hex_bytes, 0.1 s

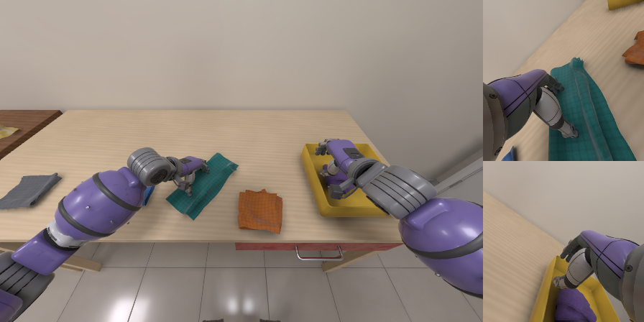R 242 363 324, -1 90 45, 0 -45 90, 44, tips 15 17 124, 21 76 125, 4 76 125, -12 77 122. L -154 477 331, 1 100 1, -39 2 -92, 90, tips 15 6 124, 21 -99 126, 4 -100 125, -12 -100 122. Base. Head 0 48. Camera 1291, 0 74 67, 100 0 0

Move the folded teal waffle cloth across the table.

8008008008008008008BB8008008008008008008008008008008008007F083C80680F8027730FE800800800800800800800800800800800800800800800800800
